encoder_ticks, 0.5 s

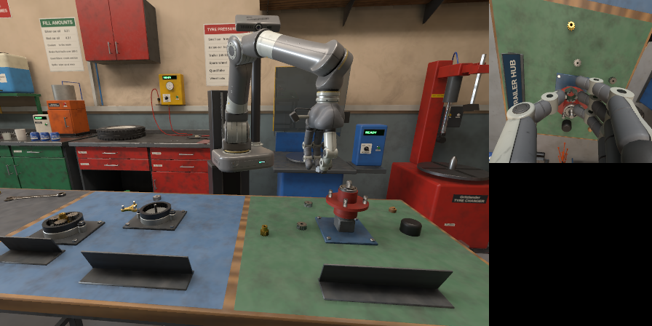R joints 17 25 33 88 -39 84 -167, 619 72 1081, -1 -1 -100, -94 34 1, 20, tips 0 -21 175, 30 17 177, 0 22 178, -30 17 177. Torso joints 731. Base. Camera 1141 -370 1261, -90 34 -26, 36 93 -1
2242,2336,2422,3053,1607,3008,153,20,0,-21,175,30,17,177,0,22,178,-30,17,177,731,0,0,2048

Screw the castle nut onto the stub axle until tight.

2134,2414,2433,2971,1560,3020,196,5,0,-18,174,30,18,177,0,17,177,-30,17,177,731,0,0,2048
